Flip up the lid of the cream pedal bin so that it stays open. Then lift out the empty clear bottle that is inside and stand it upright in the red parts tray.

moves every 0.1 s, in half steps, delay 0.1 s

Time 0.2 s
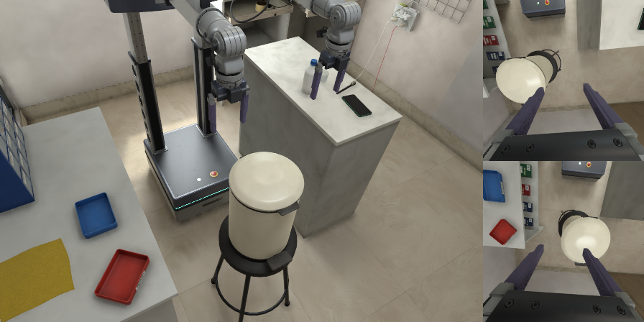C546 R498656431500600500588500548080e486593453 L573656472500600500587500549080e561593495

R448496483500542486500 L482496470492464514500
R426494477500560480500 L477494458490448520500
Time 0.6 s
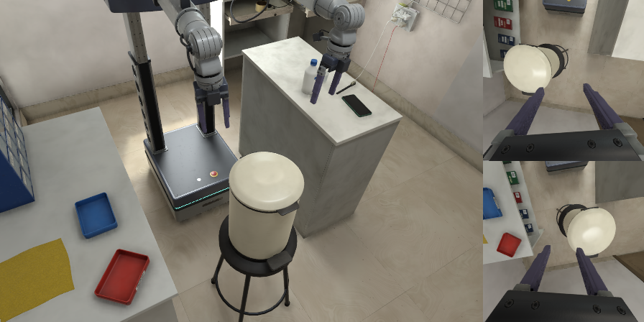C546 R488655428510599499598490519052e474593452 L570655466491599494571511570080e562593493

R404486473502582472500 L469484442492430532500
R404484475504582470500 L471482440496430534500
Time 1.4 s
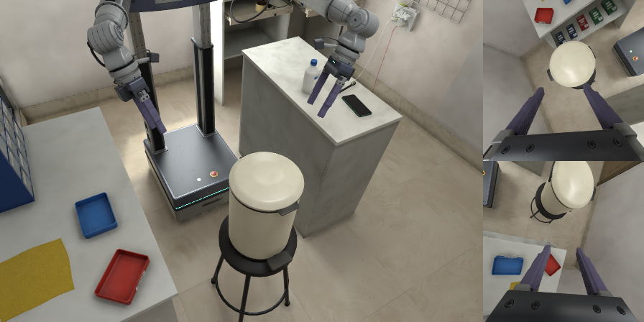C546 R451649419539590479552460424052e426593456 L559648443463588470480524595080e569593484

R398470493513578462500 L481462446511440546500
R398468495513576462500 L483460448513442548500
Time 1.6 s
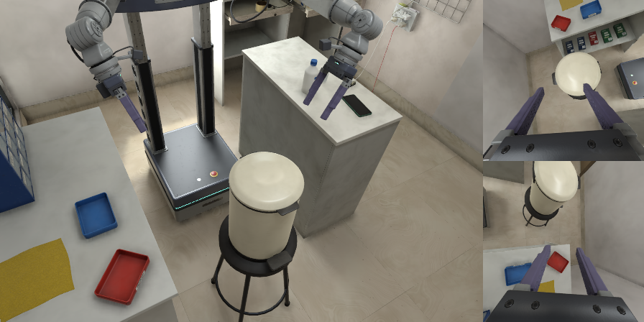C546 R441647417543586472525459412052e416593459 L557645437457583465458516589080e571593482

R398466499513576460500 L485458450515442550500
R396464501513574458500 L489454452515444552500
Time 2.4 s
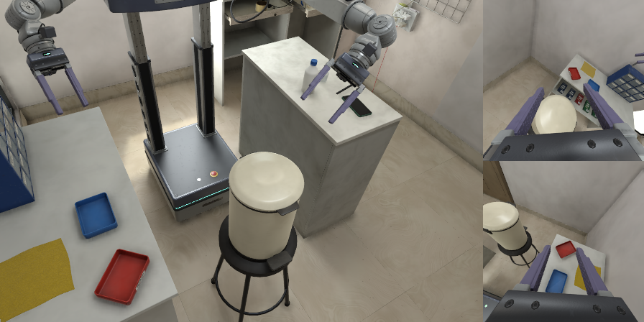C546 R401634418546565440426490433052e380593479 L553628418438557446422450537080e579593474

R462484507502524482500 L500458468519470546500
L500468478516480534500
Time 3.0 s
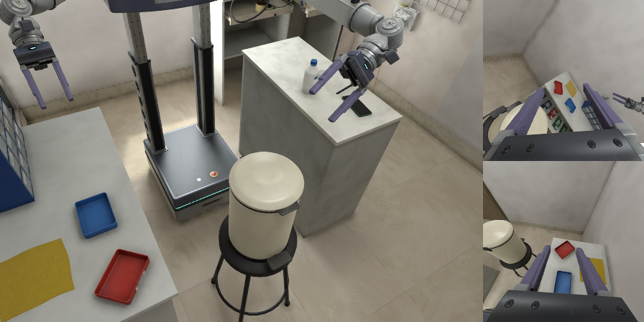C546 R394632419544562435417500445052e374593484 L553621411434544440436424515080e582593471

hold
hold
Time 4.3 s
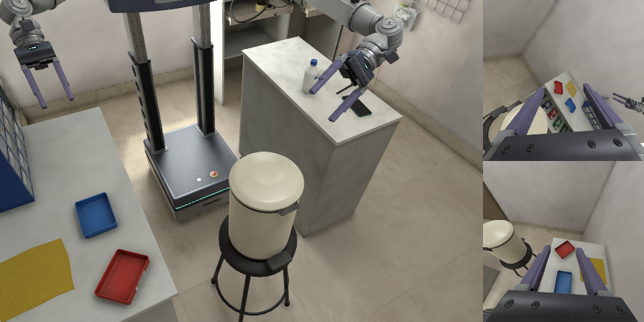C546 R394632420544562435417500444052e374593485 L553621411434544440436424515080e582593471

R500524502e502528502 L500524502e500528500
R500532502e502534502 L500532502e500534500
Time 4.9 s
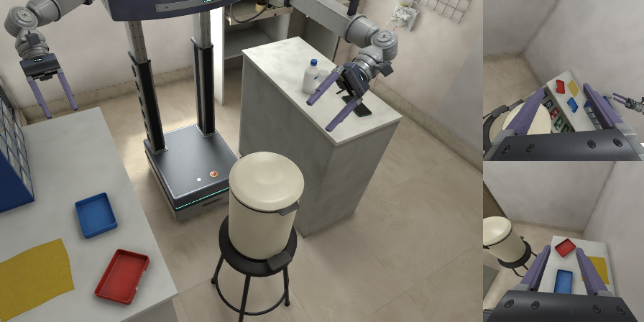C546 R394641420544562435417500444052e374602485 L553630411434544440436424515080e582602471

R502560502e504550498 L502560502e498550498
R502556502e504550498 L502556502e500550498
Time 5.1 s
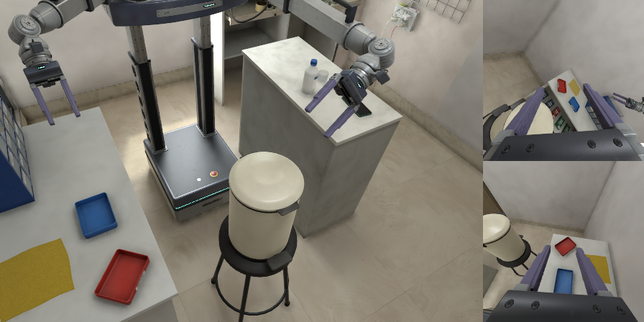C546 R394646420544562435417500444052e375607484 L553635411434545440436425514080e582607471

R500552504e502550502 L502552502e500550500
R500552504e502550502 L500552504e500550500
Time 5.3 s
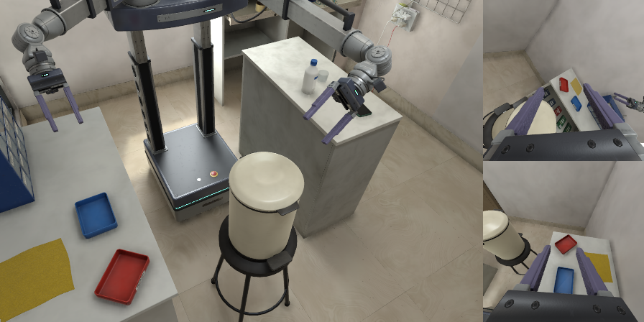C546 R394652420543563435417500444052e375612484 L553641411434546440435425514080e582612471

R500552502e500550500 L500552504e500550500
R500552502e502550500 L500552502e500550500
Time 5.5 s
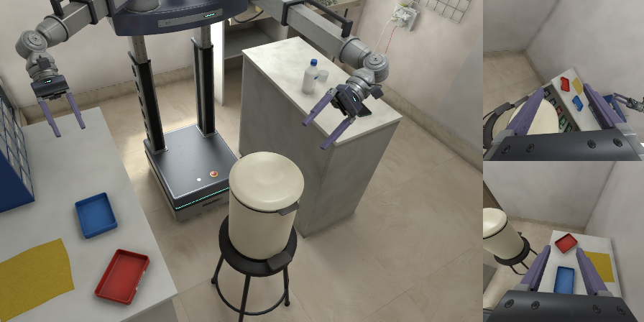C546 R394657420543563435417500444052e375617484 L553646411434546440435425514080e582617471

R500554502e502550500 L500554502e500550498
R500552502e502550500 L500552502e500550498
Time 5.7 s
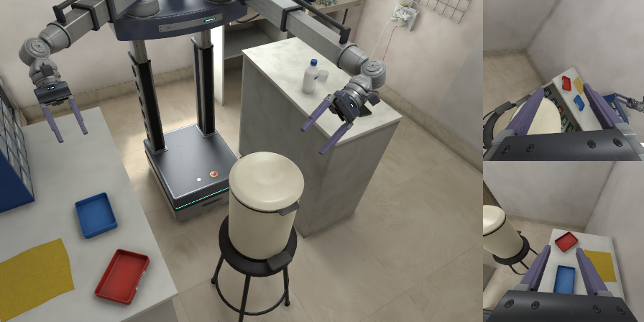C546 R394662420543563435417500444052e375622484 L553651411434546440435425514080e582622471

R500552502e502550500 L500552502e500550500
R500552502e502550500 L500550502e500550498
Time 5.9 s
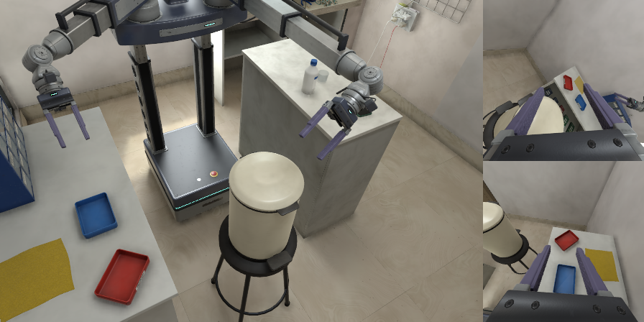C546 R394667420543563435417500444052e375627484 L553656411434546440435425514080e581627471

R500554502e502550500 L502554502e500550498
R500554502e502550500 L502554502e500550498
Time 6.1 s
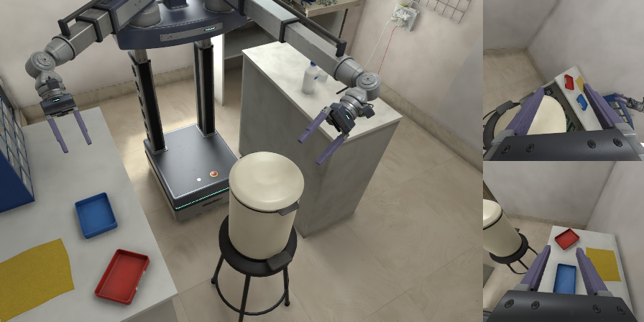C546 R394672420543563435417500444052e375632484 L553661411434546440435425514080e581632471

R500554502e502550500 L502554502e500550498
R500554502e502550500 L500554502e500550498
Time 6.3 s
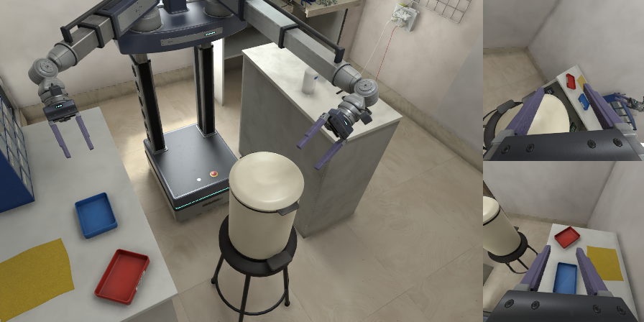C546 R394677420543563435417500444052e375637484 L553666411434546440435425514080e582637471

R500552502e502550500 L500550502e500550500
R500552502e502550502 L500550502e500550500
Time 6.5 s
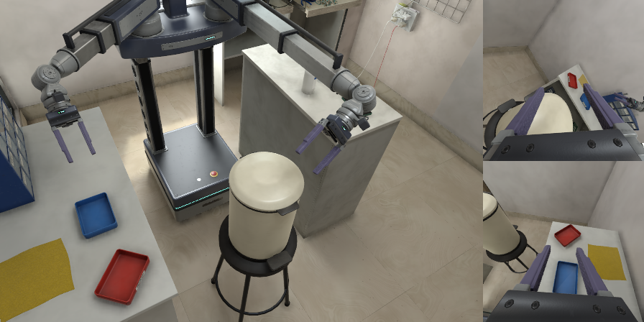C546 R394682420543563435417500444052e375642484 L553671411434546440435425514080e582642471

R500552502e502550502 L500550502e500550500
R500552502e502550500 L500552502e500550500
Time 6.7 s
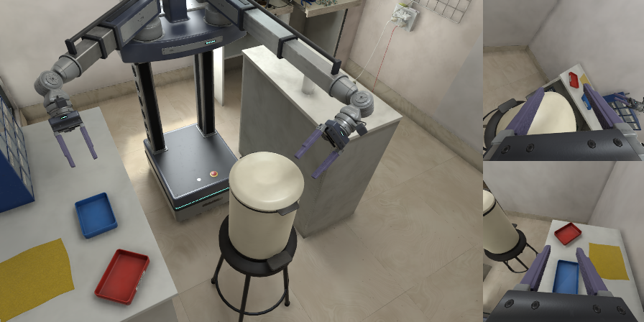C546 R394687420543563435417500444052e375647484 L553676411434546440435425514080e582647471

R500554502e502550500 L500554502e500550498
R500554502e502550500 L500554502e500550498
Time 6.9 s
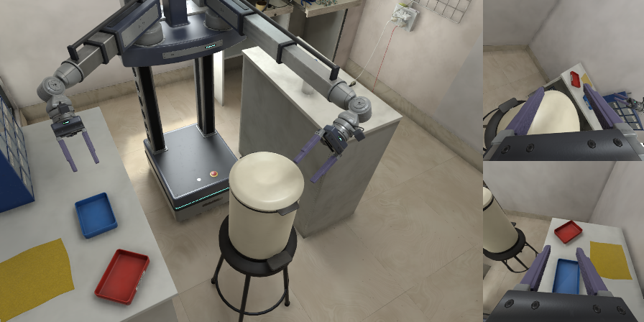C546 R394692420543563435417500444052e375652484 L553681411434545440436425514080e582652471

R500554502e502550500 L500554502e500550498
R500552502e502550500 L500550502e500550500
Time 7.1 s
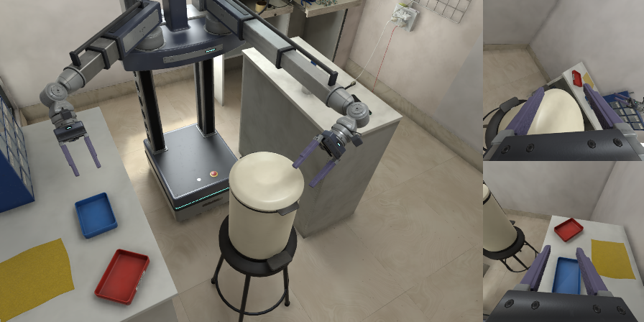C546 R394697420543563435417500444052e375657484 L553686411434546440435425514080e582657471

R500554502e502550500 L500552502e500550498
R500552502e502550500 L500552502e500550498
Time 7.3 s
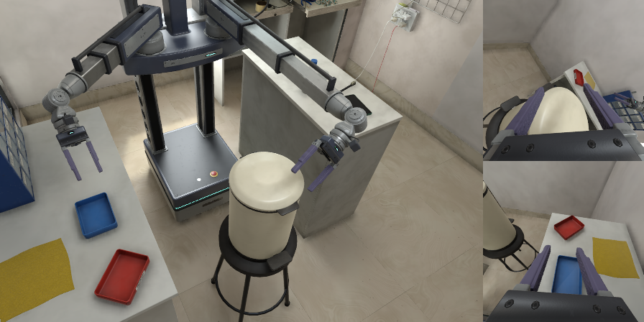C546 R394702420543563435417500444052e375662484 L553691411434546440435425514080e582662471

R500552502e502550500 L500554502e500550498
R500552502e502550500 L500552502e500550498
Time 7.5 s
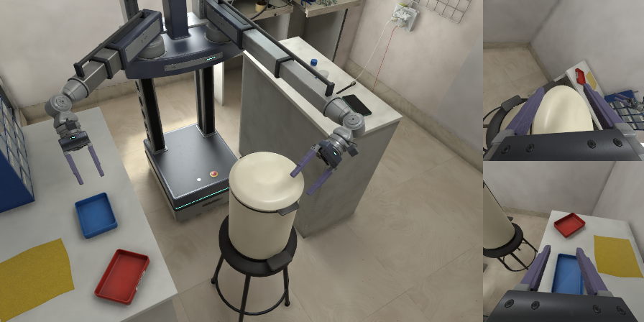C546 R394707420543563435417500444052e375667484 L553696411434546440435425514080e582667471

R500554502e502550500 L500552502e500550498
R500552502e502550500 L502550502e502550498
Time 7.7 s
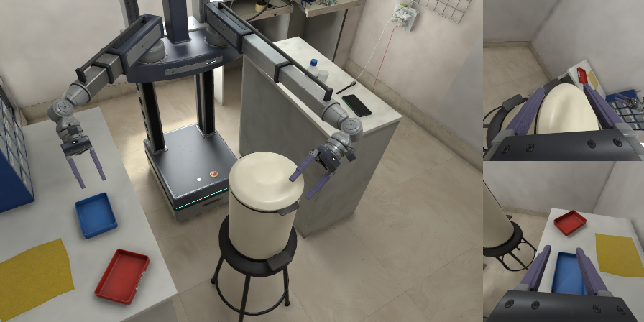C546 R394712420543563435417500444052e375672484 L553701412434546440435425514080e581672471

R500548502e500550502 L502548502e502550500
R500540502e500550504 L502540502e504550500
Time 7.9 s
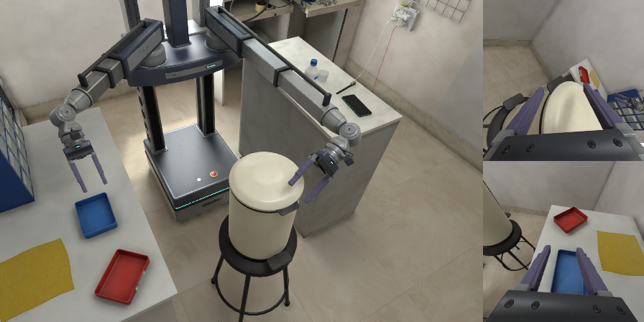C546 R394717420543563435417500444052e375677484 L553706412434546440435425514080e581677471

R500532500e500540504 L500532500e502540500
R500522500e500528502 L500522502e500528500
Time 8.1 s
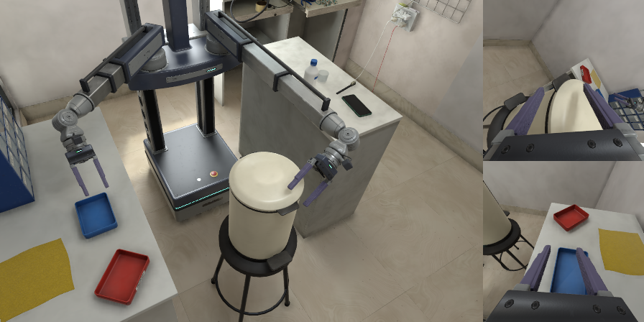C546 R394721420544562435417500444052e374682485 L553710412434545440436425514080e582682471

R500512502e502516500 L500512502e500516500
R502504502e502508502 L500504502e500508500
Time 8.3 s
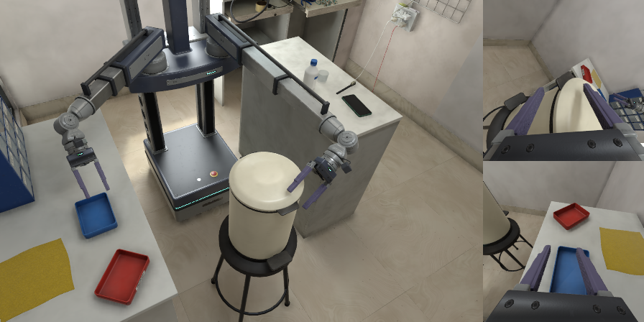C546 R394724420544562434417500444052e374685485 L553713411434544440436424515080e582685471

hold
hold
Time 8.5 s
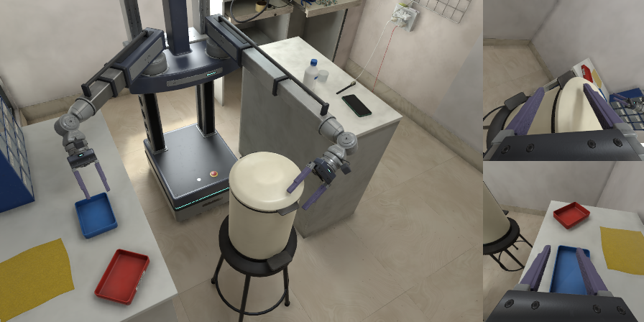C546 R394725420544562434417500444052e374686485 L553714412434544440436424515080e582686471

hold
L482498488
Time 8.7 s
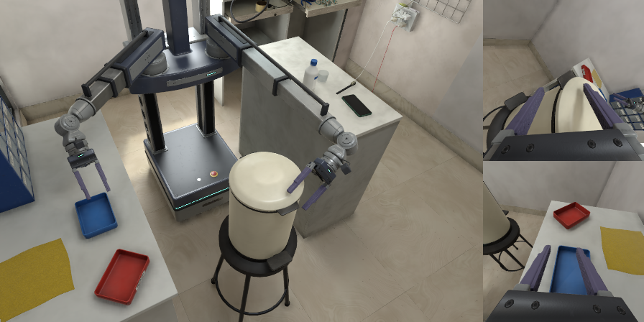C546 R394725420544562435417500444052e375686485 L553714411434544440436424515080e582686471

L466498476502498502500
L452494465502494504500
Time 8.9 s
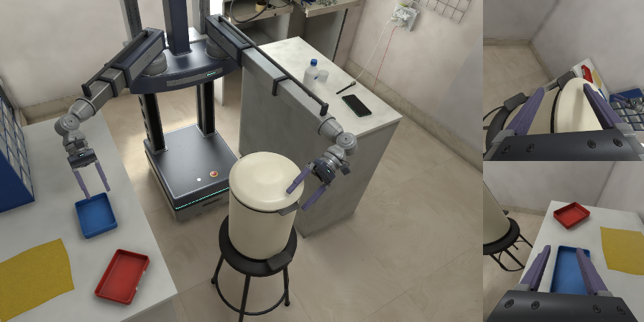C546 R394725420544562434417500444052e374686485 L551714410434544440436424515080e581686471

L458488467502490508500
R500498502 L472472480496490514500
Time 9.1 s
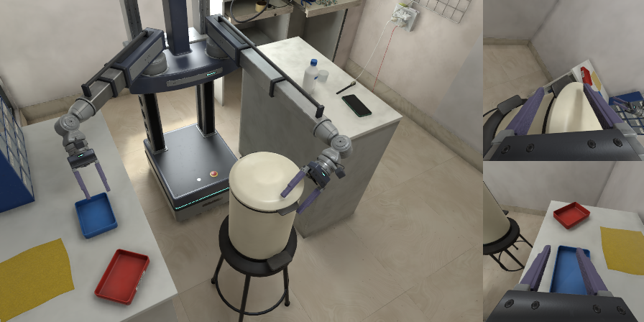C546 R394725420544562435417500444052e375686485 L547714407434544439437423512080e577686468

L490458490490488520500
L506442500486486524500
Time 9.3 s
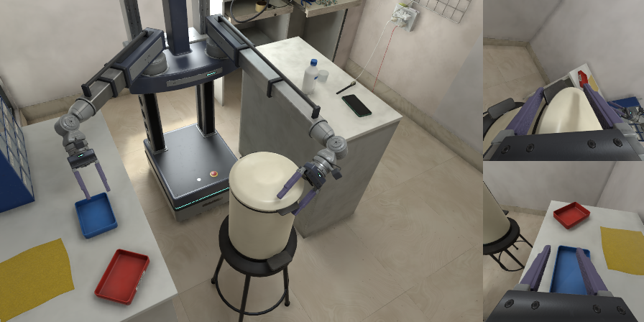C546 R394725420544562435417500444052e375686485 L544711404434540436441420511080e574686467

L508432504482486528500
L508424508480486532500
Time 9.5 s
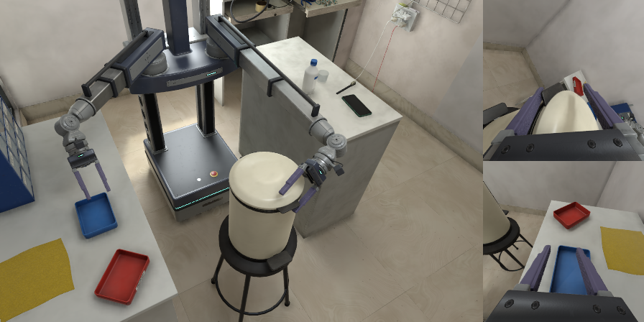C546 R394725420544562435417500444052e375686485 L545706404435531431447416512080e574686469

L506418512480486534500
L506416516481488538500
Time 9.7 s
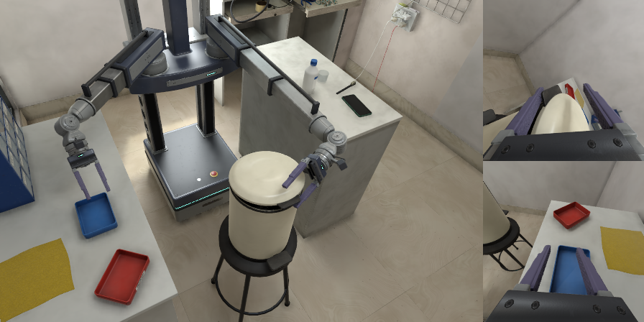C546 R394725420544562435417500444052e374686485 L546699405435520426455412516080e574686472

L506414520481488540500
L506414524483490540500
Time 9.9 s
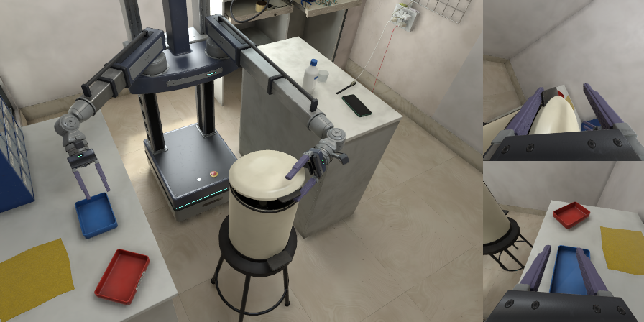C546 R394725420544562435417500444052e374686485 L546691406437507423466408519080e573686476

L504416528483492542500
R500496502 L504418532485498542500
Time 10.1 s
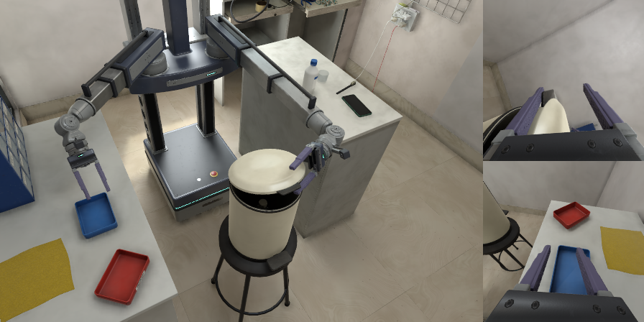C546 R394725420544562435417500444052e374686485 L547683408439495421477405523080e572686479

L502420534485502542500
L499422540487506542500
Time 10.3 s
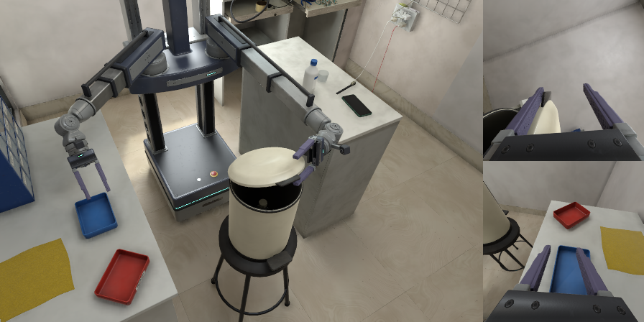C546 R394725420544562435417500444052e374686485 L547676411441483421491404527080e571686482

L497424546485510542500
L493424554483516540500
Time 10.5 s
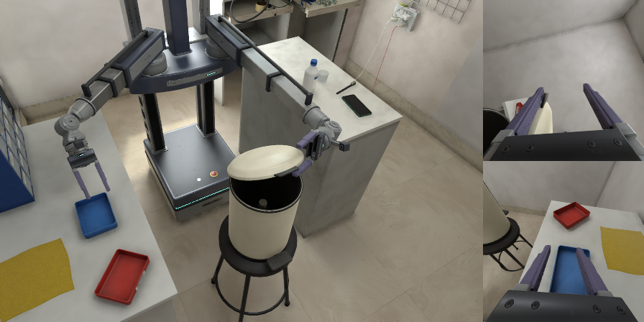C546 R394725420544562435417500444052e374686485 L547669415443472423504405531080e570686485

L489424560482520536500
L483424572476522530500
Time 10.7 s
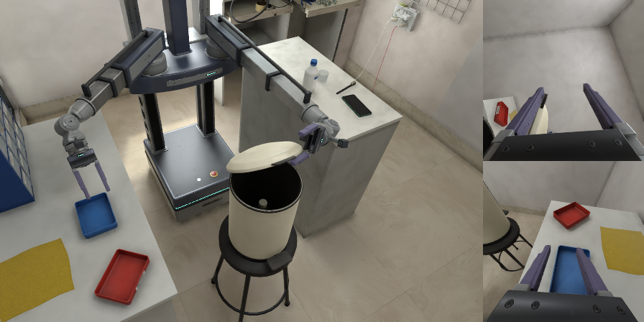C546 R394725420544562435417500444052e374686485 L546662420443461428518408535080e569686487

L477426584470520524500
L473436602464510512500
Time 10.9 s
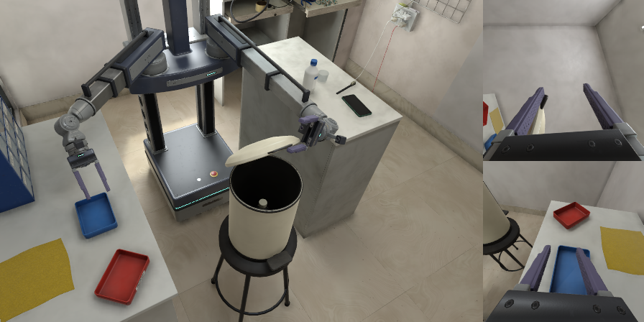C546 R394725420544562435417500444052e374686485 L544655427442450435530414541080e568686489

L472452614464500500500
L472478618468490484500
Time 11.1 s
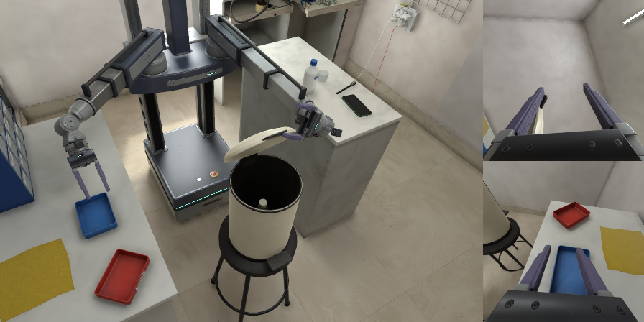C546 R394725420544562435417500444052e374686485 L542649436443441443533420550080e566686492

L472500614472484474500
L475516608478482468500
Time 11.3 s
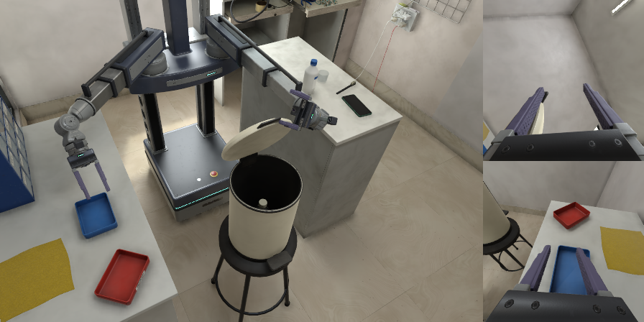C546 R394725420544562435417500444052e374686485 L539648448441439447526424559080e563686500

L479524602482482466500
L487532592484484464500
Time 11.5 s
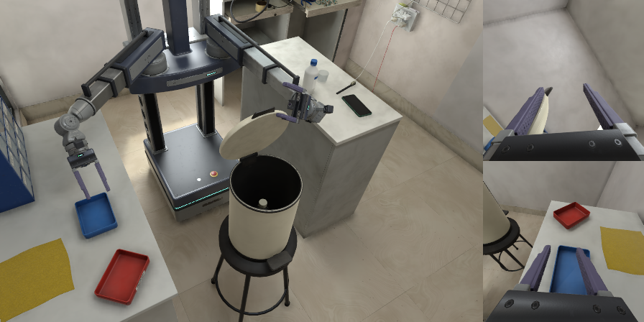C546 R394725420544562435417500444052e374686485 L537650458438442447514426566080e562686510

L489536582486484464500
L491540568490488466500
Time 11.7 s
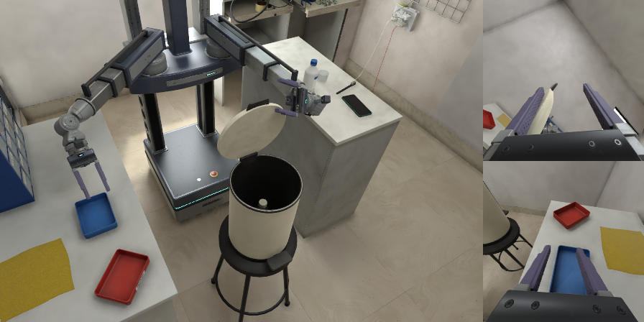C546 R394725420544561434417500444052e374686485 L535653467434447447501429570080e562686519

L491540558494490468500
L493536544496494474500
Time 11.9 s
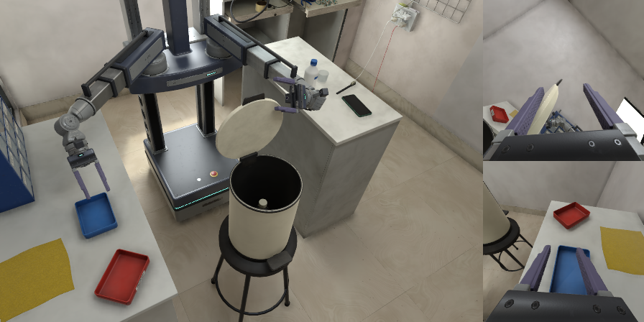C546 R394725420544561434417500444052e374686485 L534657473431453445490431572080e562686526

L498528528498494480500
L512522502500494484500
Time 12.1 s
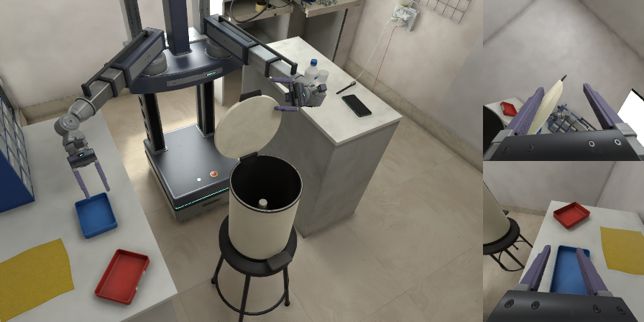C546 R394725420544561434417500444052e374686485 L534660477428458444482433572080e563686531

L532522474500492486500
L553530447498488480500
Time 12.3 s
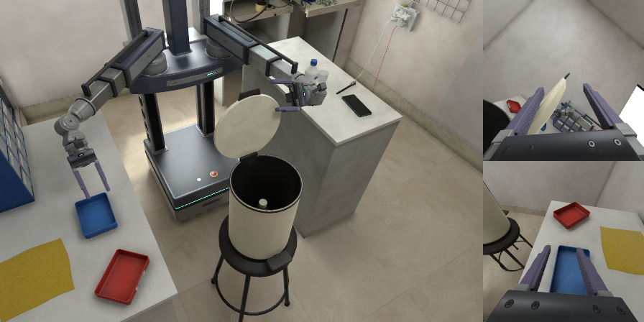C546 R394725420544561434417500444052e374686485 L535662477428462442477434572080e564686533

L561540427498486472500
L547554421498486464500
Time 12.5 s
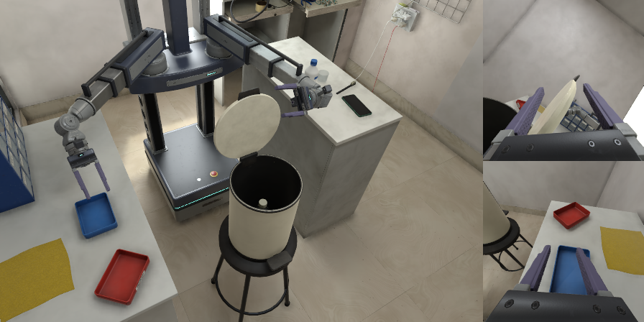C546 R394725420544561434417500444052e374686485 L540665471428467439470436571080e568686530

L527562422499490460500
L503568430499496458500
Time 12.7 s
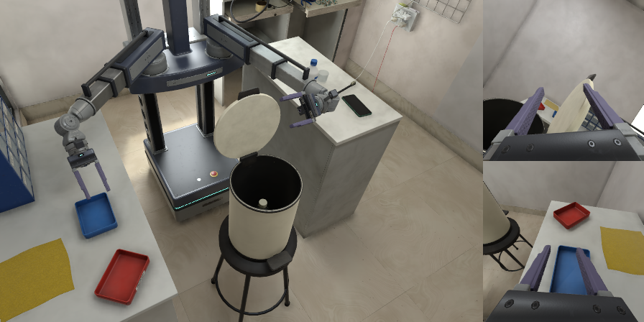C546 R394725420544562435417500444052e374686485 L545671463427475436459441570080e574686524

L487570438501500456500
L475570442499504456500
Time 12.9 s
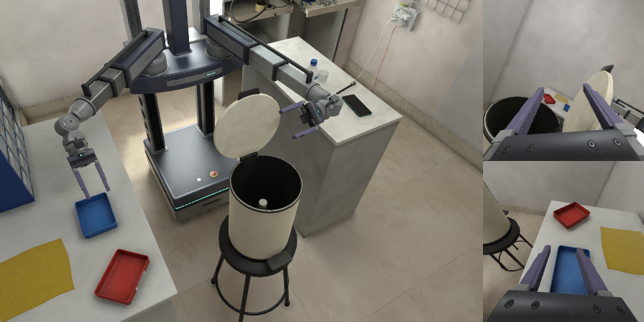C546 R394725420544562434417500444052e374686485 L545677457425486436451448570080e576686518

L469570446499506456472
L467570450499508458500
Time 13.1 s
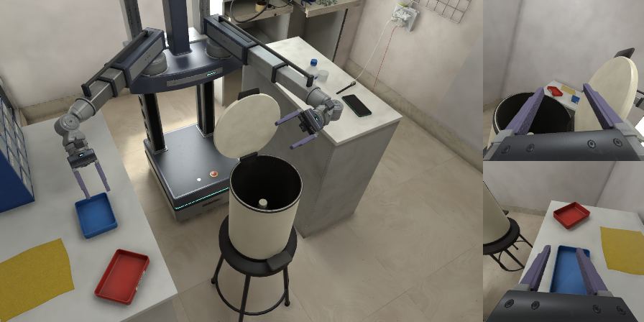C546 R394725420544562434417500444052e374686485 L542684451422496437445456571080e576686512

L465570452499510458500
L465568454497512458500
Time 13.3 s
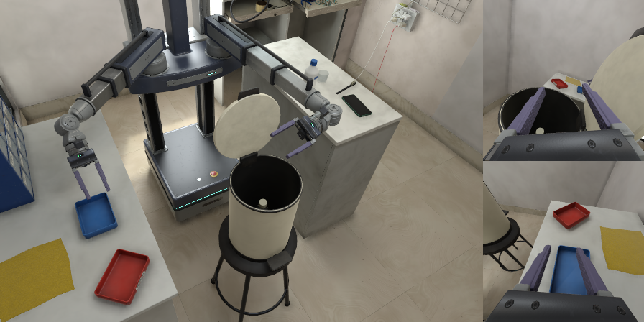C546 R394725420544562435417500444052e374686485 L539691446421507439441464573071e574686506

L465566456497512458500
L467566458497514458500
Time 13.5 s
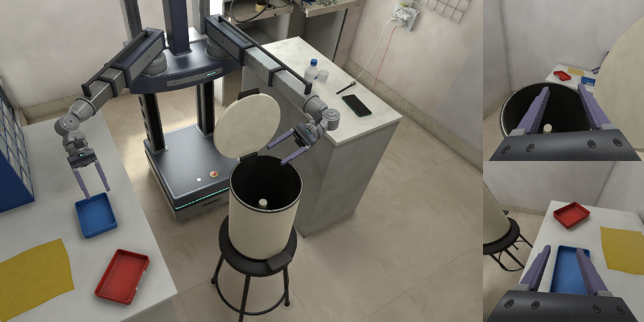C546 R394725420544562435417500444052e374686485 L535697441420518442440474576053e572686500

L469564460497514460500
L471560462495516460500
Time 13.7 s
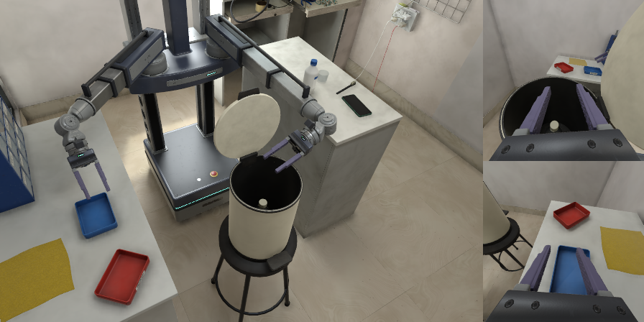C546 R394725420544562435417500444052e374686485 L532703437421528446440483579052e569686494

L472554468494514464500
L480542476496512472500
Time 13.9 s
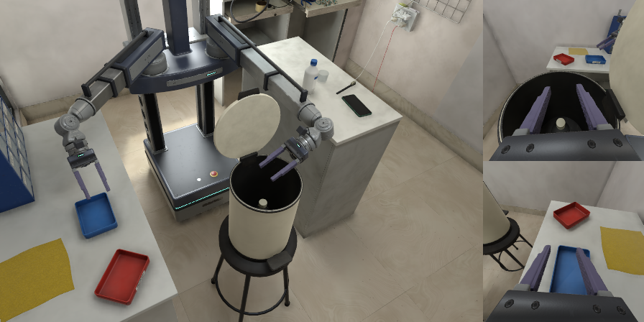C546 R394725420544562435417500444052e374686485 L529709433422537449443492582052e566686488

L486528484498508480500
L496514492
